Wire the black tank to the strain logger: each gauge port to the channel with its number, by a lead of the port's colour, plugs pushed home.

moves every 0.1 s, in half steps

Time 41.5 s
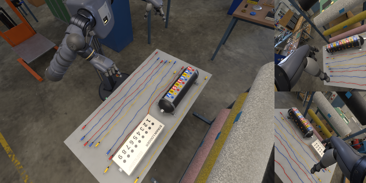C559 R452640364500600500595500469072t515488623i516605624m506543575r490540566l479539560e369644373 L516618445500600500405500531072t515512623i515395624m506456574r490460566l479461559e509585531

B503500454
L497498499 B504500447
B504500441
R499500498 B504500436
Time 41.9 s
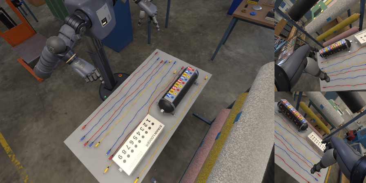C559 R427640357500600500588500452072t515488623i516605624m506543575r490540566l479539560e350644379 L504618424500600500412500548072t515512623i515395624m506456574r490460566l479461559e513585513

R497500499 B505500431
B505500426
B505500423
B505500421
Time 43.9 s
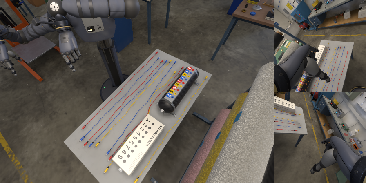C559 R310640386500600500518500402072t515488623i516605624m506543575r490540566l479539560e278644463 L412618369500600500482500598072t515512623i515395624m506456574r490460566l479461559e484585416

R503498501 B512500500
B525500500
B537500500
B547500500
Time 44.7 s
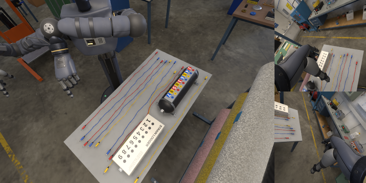C559 R317640348500600500518500402072t515488623i516605624m506543575r490540566l479539560e284644428 L419618330500600500482500598072t515512623i515395624m506456574r490460566l479461559e490585381

B560500500
B555500500
B547500500
B537500500
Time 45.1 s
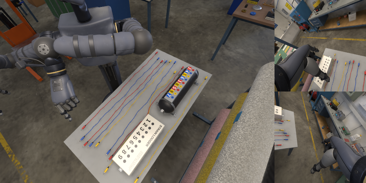C559 R321641324500600501518501402072t515488623i516605624m506543575r490540566l479539560e289644404 L423619306500600500482500598072t515512623i515395624m506456574r490460566l479461559e494585357

B526500500
B514500500
B504500502
B500500511
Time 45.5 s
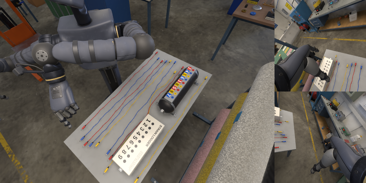C559 R322640319500600500518500402072t515488623i516605624m506543575r490540566l479539560e290644396 L424618302500600500481500598072t515512623i515395624m506456574r490460566l479461559e496585349

B501500524
R503500498 L504500499 B503500538
B504500548
R507500493 B504500558
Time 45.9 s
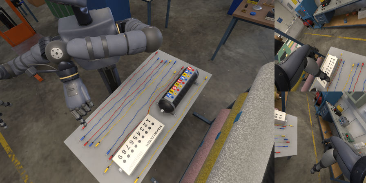C559 R337640306500600500530500405072t515488623i516605624m506543575r490540566l479539560e294644382 L440618302500600500470500595072t515512623i515395624m506456574r490460566l479461559e504585357

R506498498 L504500499 B505500565
B505500571
B505500574
R501500502 L501500502 B505500575
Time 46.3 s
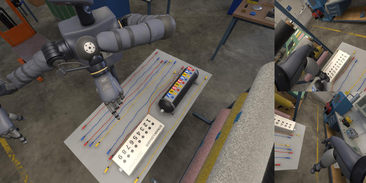C559 R363640291500600500548500412072t515488623i516605624m506543575r490540566l479539560e308644354 L465618307500600500452500588072t515512623i515395624m506456574r490460566l479461559e518585374

B505500574
B505500572
B505500567
B505500559
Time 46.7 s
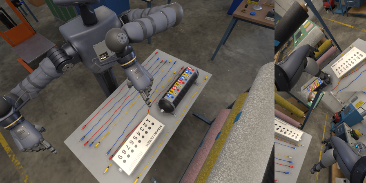C559 R399640279500600500568500426072t515488623i516605624m506543575r490540566l479539560e328644329 L494618318500600500432500574072t515512623i515395624m506456574r490460566l479461559e529585394

B504500550
B503500540
R496500501 B502500528
B501500515
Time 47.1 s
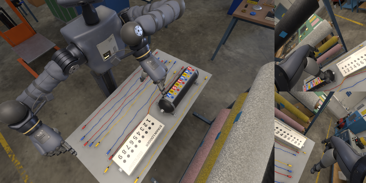C559 R415640276500600500575500434072t515488623i516605624m506543575r490540566l479539560e342644317 L506618326500600500425500566072t515512623i515395624m506456574r490460566l479461559e533585407

R493500500 L494498499
hold
R497500499
hold
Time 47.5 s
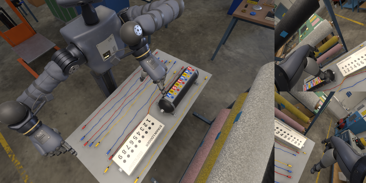C559 R415640276500600500575500434072t515488623i516605624m506543575r490540566l479539560e343644316 L505618326500600500424500566072t515512623i515395624m506456574r490460566l479461559e533585408

hold
hold
hold
L500500500
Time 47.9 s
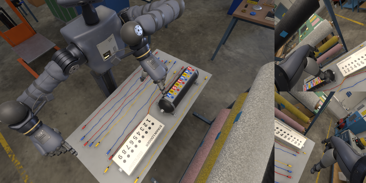C559 R416640276500600500575500434072t515488623i516605624m506543575r490540566l479539560e343644316 L506618326500600500424500566072t515512623i515395624m506456574r490460566l479461559e533585408

hold
hold
hold
hold
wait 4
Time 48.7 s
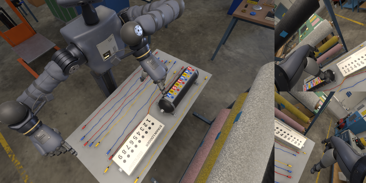C559 R415640276500600500575500434072t515488623i516605624m506543575r490540566l479539560e343644316 L506618326500600500424500566072t515512623i515395624m506456574r490460566l479461559e533585408

hold
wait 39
B503500506
B508500514
B509500517
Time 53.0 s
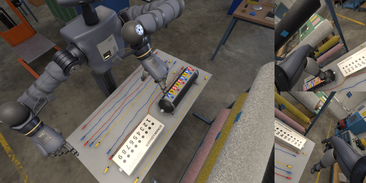C559 R418640275500600500577500436072t515488623i516605624m506543575r490540566l479539560e346644314 L508618327500600500423500564072t515512623i515395624m506456574r490460566l479461559e534585409

hold
hold
hold
hold
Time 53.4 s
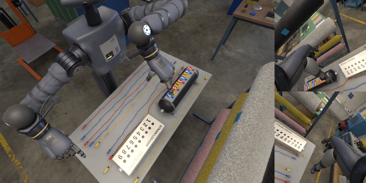C559 R423640274500600500578500437072t515488623i516605624m506543575r490540566l479539560e349644312 L512618327500600500422500563072t515512623i515395624m506456574r490460566l479461559e536585410

hold
hold
hold
hold
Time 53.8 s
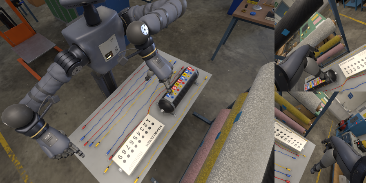C559 R423640274500600500578500437072t515488623i516605624m506543575r490540566l479539560e348644312 L512618327500600500422500563072t515512623i515395624m506456574r490460566l479461559e535585410

L497498502
hold
hold
hold
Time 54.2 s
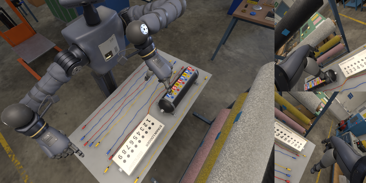C559 R422640274500600500578500437072t515488623i516605624m506543575r490540566l479539560e348644312 L511618327500600500422500563072t515512623i515395624m506456574r490460566l479461559e535585410

hold
hold
hold
hold
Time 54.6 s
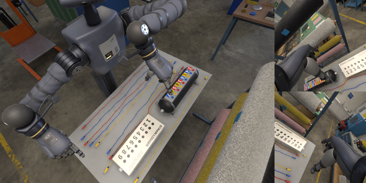C559 R423640274500600500578500437072t515488623i516605624m506543575r490540566l479539560e348644312 L511618327500600500422500563072t515512623i515395624m506456574r490460566l479461559e535585410

hold
hold
hold
hold
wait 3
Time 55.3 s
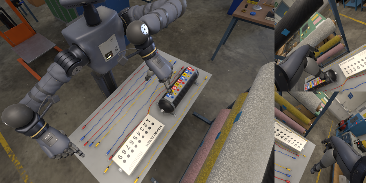C559 R423640274500600500578500437072t515488623i516605624m506543575r490540566l479539560e348644312 L511618327500600500422500563072t515512623i515395624m506456574r490460566l479461559e535585410

hold
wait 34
Re511512495
Re520522491
Re522524490
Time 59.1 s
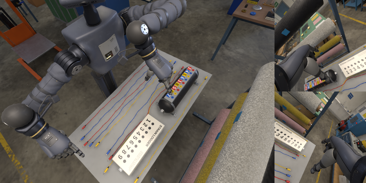C559 R423640274500600500578500437072t515488623i516605624m506543575r490540566l479539560e351647311 L511618327500600500422500563072t515512623i515395624m506456574r490460566l479461559e535585410

Re525526490
Re528526488
Re531528489
Rt500502501i500498501e529524490 L501500502t500498501i500506502
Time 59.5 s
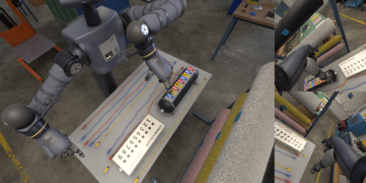C559 R423640274500600500578500437072t515488623i516605624m506543575r490540566l479539560e357653308 L511618327500600500422500563072t515512623i515395624m506456574r490460566l479461559e535585410

R505500497t500510501i500490501 L512502511t500490501i500516500
R513502494t500512501i500489501 L526504524t500488501i500516498
R519504489t500513501i500488499e484476499 L541506535t500487501i500512495
R524506486i499487490 L552512544i501512484
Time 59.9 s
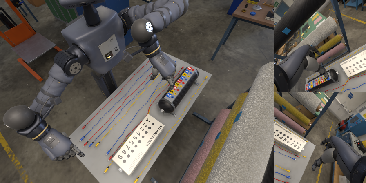C559 R424641273500600500578500437058t515497624i516595625m506543575r490540566l479539560e357652307 L515619330500600500422500563055t515503624i515411623m506456574r490460566l479461559e540586415

R529512482t500504499i500485483 L564520555t500496499i501511485
R534516479502498499500t500501498i501489485 L571524561502498499500t500499497i501510489
R536520478502496499500t500505494i501491492 L574528563503498501500t500495494i501509497e540522577
R535522476501496497500t500510486i501490498 L574530563503498501500t500490486i501511500e535524580
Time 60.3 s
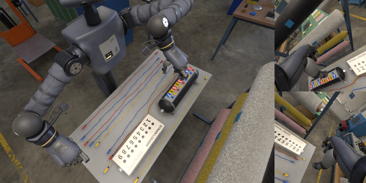C559 R432644268500600501579501438040t516505624i516576608m506543575r490540566l479539560e357647306 L531624344500600501422500562038t516495623i516426608m506456574r490460566l479461559e549592430

R533526477502496496500t500511483i501489499 L573532564t501489484i501505500e531528581
R531526479t501509487i501495500e507494493 L573536564503496501500t501491487i501505500
R533528477501498497500t501509494i501496500e509494492 L574538563t501491494
R535528476502496496500t501510498i500498500e508488490 L573540561503498501500t501490498
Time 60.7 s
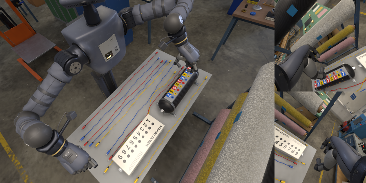C559 R438649264501600503580501440023t516517608i517567608m506543575r490540566l479539560e358644304 L546631356500600502420499561023t516483607i518434608m506456574r490460566l479461559e555598448

R535530476503494498500t500504499 L572542562503496501500t500496499i500502499
R533532477502496496500t500502499i501495498m500500498r500501498l500501498 L571542561502496499500t500497499i501505498m500500498r500500498l500500499
R531534479502496496500t500502500i500499500m500500499r500501500l500501500 L569544559502498499500t500498500i499500500m500501500r500500499l500501500
R531534479502496496500t501504500 L569546559503498501500t501496500m500500501r500500501
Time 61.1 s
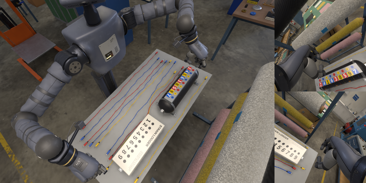C559 R447658258503600506582501443014t517524606i518563607m506543573r490540565l479540559e359640301 L563642372500600503419498559013t517475606i518438607m506456573r490460565l479461559e556606464

R533536477501496497500t501504500m500500501r500500501l500500501 L569548559503496501500i499498501m500500501r500500501l500500501
R533538477503496498500t501503499i501497499m500501500r500500499l500499499 L568550557502496499500t500499500i500499500e491522557
R530540477503496498500t500501500i500501500m500500501r500499500l500499500 L567554556502496499500t500498500
R530542477502496496500t500501500 L567554556502496499500t500499500
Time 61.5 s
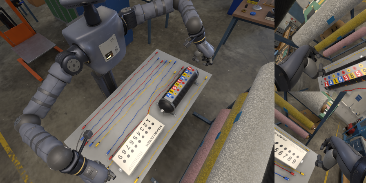C559 R453665254504600508584501446010t518528606i518563607m506544574r490541566l478539559e365642298 L577651383499600505418497557011t517472606i518435608m506456574r490460566l478461560e555612477

R531544481502496496500 L566558557503496501500
R531544481502496499500 L563558556
R528546481502496499500 L562562555502498499500
R528548481502496496500 L562564552503496498500
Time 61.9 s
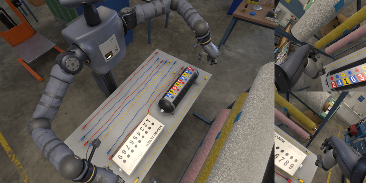C559 R460674249506599510586500448010t517529606i518565608m506543575r490540566l478539560e373650297 L591664395499600506417496555010t517471606i518435608m506456574r490460566l478461560e552618486

R526552482502494496500 L558566550e493514522
R526554482503494498500 L557568548502496499500e493512515
R525556483503496498500 L554572548503496501500
R526558485501496497500 L553576546503496501500
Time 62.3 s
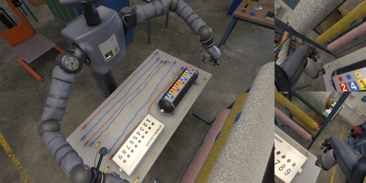C559 R467688245508599513588499452010t517529606i518565608m506543575r490540566l478539560e381656297 L605681408499600509415494552010t517471606i518435608m506456574r490460566l478461560e551622489

R524562486502496499500 L552578544502496499500
R523564487503496498500 L548580542502496499500
R521566488502496496500 L545584537
R519570489502496499500 L540586533502498499500
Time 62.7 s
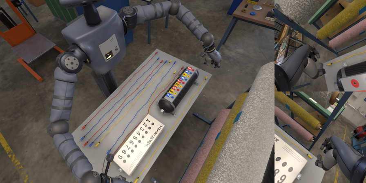C559 R471700242509598516589499455010t517529606i518565608m506543575r490540566l478539560e389662298 L615697416499599510414494550010t517471606i518435608m506456574r490460566l478461560e551628488

R518576490502496499500 L536590531502496499500e506526477
R516580491502496496500 L534592528502496499500e509530467
R511584495 L530592526e506536467
R509586496502498499500 L524592520502498499500
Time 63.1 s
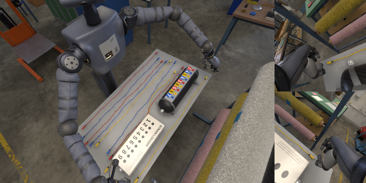C559 R475717240510598518591498458010t517529606i518565608m506543575r490540566l478539560e398668300 L623717423498599512413493548011t517471606i518435608m506456574r490460566l478461560e552635481

R508582497 L516584516
R507576500 L511572509
R501564502 L506554505
R500548500 L501538502
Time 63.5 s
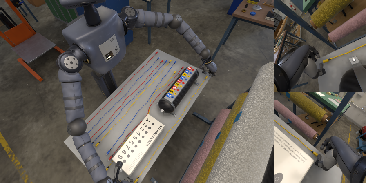C559 R477736240510598519591499459010t517529606i518565608m506543575r490540566l478539560e407671303 L627736426498599512412493548011t517471606i518435608m506456574r490460566l478461560e552644473

R500526500 L498520501
L500506500
hold
hold
